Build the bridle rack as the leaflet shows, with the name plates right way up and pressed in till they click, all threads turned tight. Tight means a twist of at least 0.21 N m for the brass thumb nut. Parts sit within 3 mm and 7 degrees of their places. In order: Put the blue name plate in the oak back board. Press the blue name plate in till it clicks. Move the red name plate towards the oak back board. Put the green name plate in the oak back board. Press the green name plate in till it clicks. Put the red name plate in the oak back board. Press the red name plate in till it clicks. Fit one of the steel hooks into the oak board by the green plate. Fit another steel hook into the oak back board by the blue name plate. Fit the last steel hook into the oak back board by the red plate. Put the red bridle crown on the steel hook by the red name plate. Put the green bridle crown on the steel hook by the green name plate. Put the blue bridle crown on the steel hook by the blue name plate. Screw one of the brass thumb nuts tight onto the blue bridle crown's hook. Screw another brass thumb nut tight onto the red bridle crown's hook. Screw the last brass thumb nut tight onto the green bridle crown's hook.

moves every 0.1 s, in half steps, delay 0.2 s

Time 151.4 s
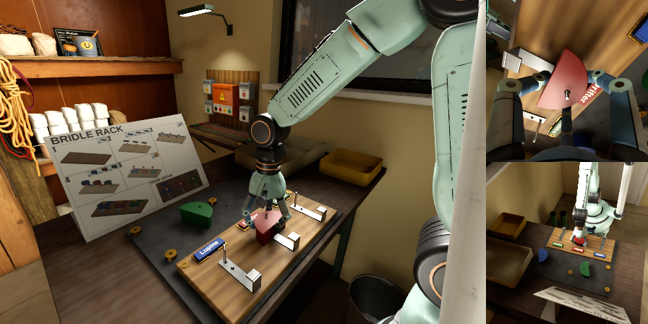C524 R515595370501600498429502570055t500463646i531516646m469517646e566475330

Rt500510497i492492497m508492497
Rt500503499i497497499m503497499
Rt500499500i501501500m499501500
Rt500497500i503502500m497502500
Rt500496500i504503500m496503500
Rt500494500i506504500m494504500
Rt500496500
Rt500498500m497502500
hold
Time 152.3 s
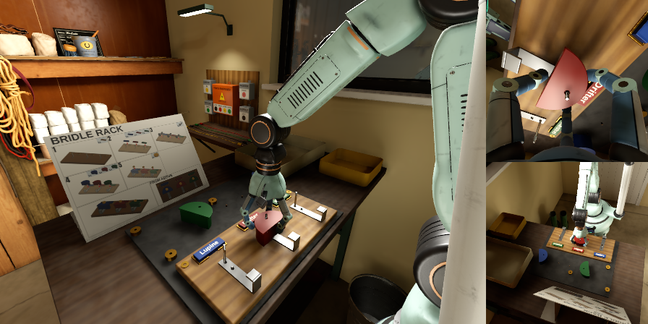C524 R515595369501600498429502570066t500457646i535520646m464520646e566475330

hold
R500478500
R496454503502502501500
R479442507505516507500
R455444516511534514500
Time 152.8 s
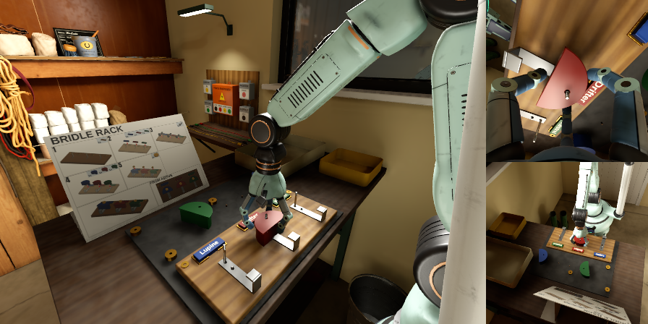C524 R515593370501600498429502570070t500457646i537521646m463521646e567475329

R432460525518552531500
R419480529524562547500
R411496532518566553500
R406506532508566548500
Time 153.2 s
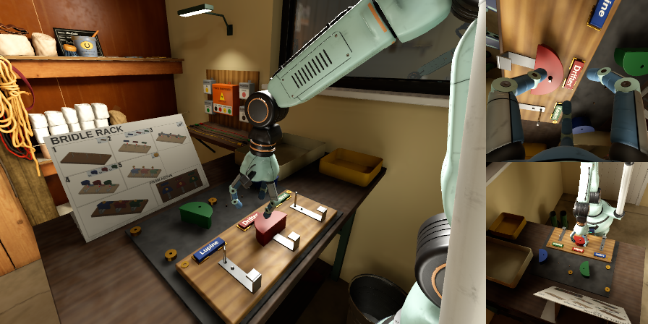C524 R506582373490599507447488584070t500457646i537521646m463521646e571474325

R403512535487566522500
R402514537467566495500
R408518538459560475500
R420516532460552467500
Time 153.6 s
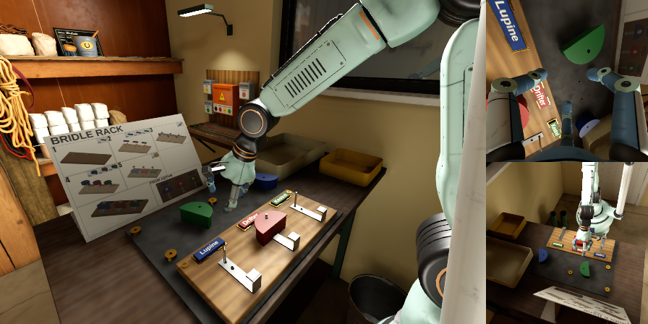C524 R486582381470593523499476597070t500457646i538521646m463521646e565475329

R440512522472540471500
R459510516485528481500
R480508508493516492500
R494508504
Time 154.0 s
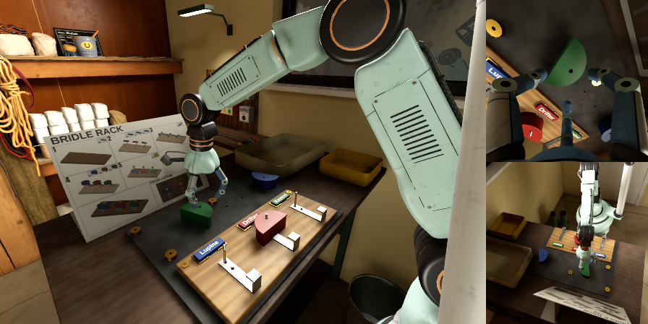C524 R469586387496600503535499594070t500457646i538521646m463521646e540489344

R500506500
R500504500
R500502500
hold
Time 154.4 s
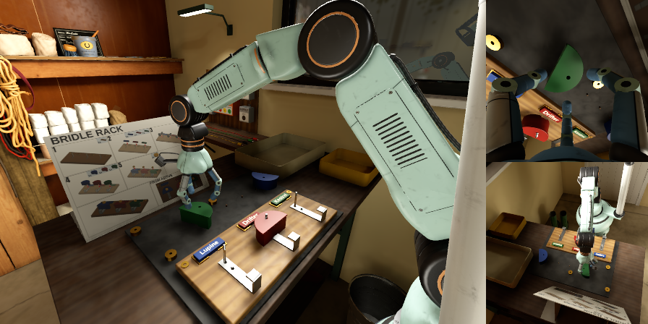C524 R467588388500600499542501591070t500457646i538521646m463521646e536492346

hold
hold
R500516500
R500530500
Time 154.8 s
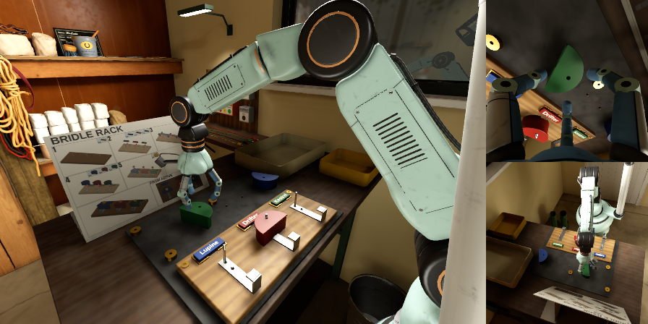C524 R467588388500600500542500591070t500457646i538521646m463521646e536492346

R499538502
R500538500
R500534500
R500526500
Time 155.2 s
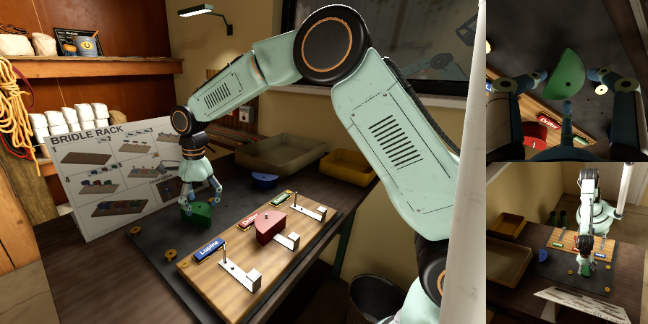C524 R467594388500600500542500591070t500457646i538521646m463521646e534494347

R500516500
hold
hold
hold
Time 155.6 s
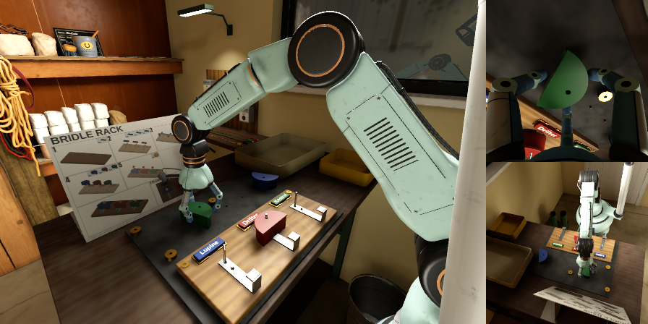C524 R467599388500600500542500591070t500457646i538521646m462522646e533496348

Rt500512500i490495500m510494500
hold
Rt500507500i494497500m506496500
Rt500502499i496497499m505497499
Rt500508498i490493497m511493497
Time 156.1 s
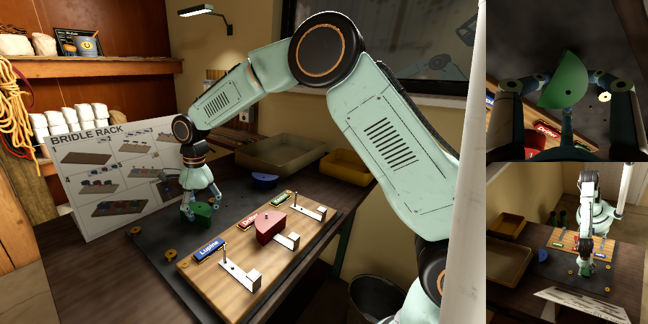C524 R467599388500600500542500591057t500464647i532519646m468519647e533496348

Rt500513496i484490495m517490494
R503486499500498500500i485491495m515491495
R504462500502498501500
R520442505506490505500m514491495
